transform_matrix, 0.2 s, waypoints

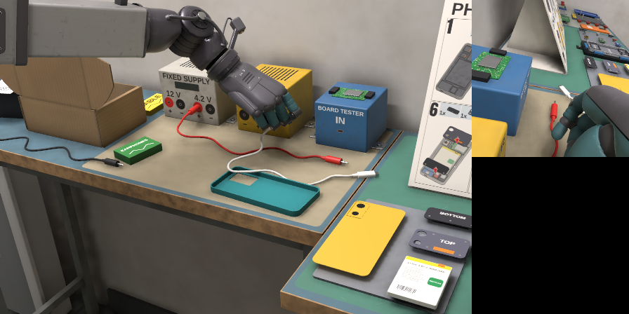R 687 -384 55, 40 -12 -91, -28 -96 0, 9, tips 17 28 104, 18 68 106, 6 36 86, -9 32 79, -18 32 70. Base. Camera -192 -838 505, 75 48 -46, 50 -86 -8
matrix: 0.871 -0.280 0.404 0.687 -0.252 -0.960 -0.121 -0.384 0.422 0.003 -0.907 0.055; gripper: 0.009; thumb: 0.017 0.028 0.104; index: 0.018 0.068 0.106; middle: 0.006 0.036 0.086; ring: -0.009 0.032 0.079; little: -0.018 0.032 0.070
base: 0.000 0.000 0.000

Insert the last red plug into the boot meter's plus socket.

matrix: 0.815 -0.426 0.393 0.684 -0.385 -0.904 -0.184 -0.400 0.434 -0.001 -0.901 0.056; index: 0.018 0.068 0.105; ring: -0.009 0.032 0.078
